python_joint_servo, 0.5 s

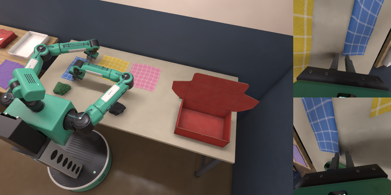R joints 90 22 -88 112 91 -64 91, 470 89 851, -1 47 -88, -1 -88 -47, 20. L joints 99 5 -106 61 89 -104 -128, 706 86 849, -1 47 -88, 0 88 47, 20. Torso joints 463. Base. Camera -249 -738 2019, 52 15 -84, 30 -95 1
right.servo_j([1.570, 0.377, -1.534, 1.955, 1.584, -1.114, 1.580])
right.gripper.move(0.020)
left.servo_j([1.736, 0.096, -1.849, 1.062, 1.548, -1.821, -2.233])
left.gripper.move(0.020)
torso.move(0.463)
base.move(0.000, 0.000, 0.000)

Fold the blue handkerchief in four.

right.servo_j([1.737, 0.239, -1.547, 1.834, 1.745, -1.348, 1.574])
right.gripper.move(0.036)
left.servo_j([1.774, 0.226, -1.730, 1.132, 1.657, -1.750, -2.241])
left.gripper.move(0.036)
